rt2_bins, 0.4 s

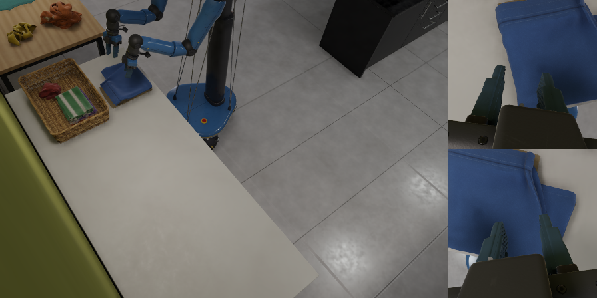R 597 -92 1016, 28 14 -95, 38 -92 -2, 39. L 596 86 1016, 28 -13 -95, -37 -93 2, 40. Base. Camera 1177 1542 2554, -39 -40 -83, -79 60 8

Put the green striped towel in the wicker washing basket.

0 128 128 128 128 128 128 149 128 128 128 128 128 128 147 44 123 128
